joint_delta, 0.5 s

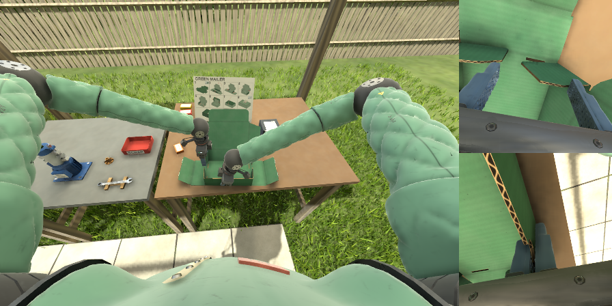R joints 86 25 -125 118 63 -46 13, 541 35 31, 1 26 -96, -100 1 -1, 3. L joints 93 37 -123 112 78 -60 -12, 663 133 92, 2 0 -100, 100 -1 2, 84. Torso joints 852. Base. Head 0 50. Camera 138 1 757, 64 0 -77, 0 -100 0

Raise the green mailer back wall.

R488495495485499506496498 L490508489535477501532499 T498 B500500500 E500500
